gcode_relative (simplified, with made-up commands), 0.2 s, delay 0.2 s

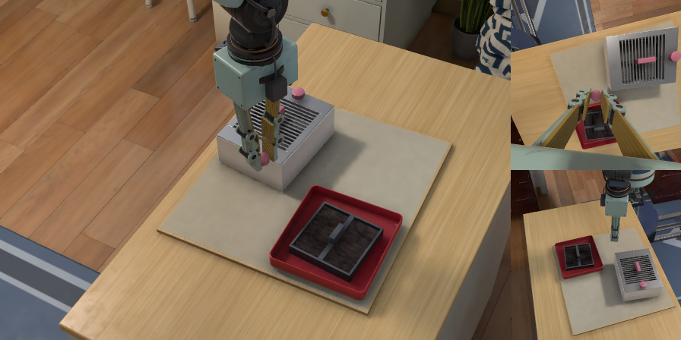R 738 -356 961, 0 0 -100, 94 -34 0, 26. Camera -131 -905 2001, 58 37 -73, 50 -86 -5

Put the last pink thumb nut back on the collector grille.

G91 G1 X20.4 Y24.5 Z-0.8 A0.2 B0.0 C15.0 S20.0
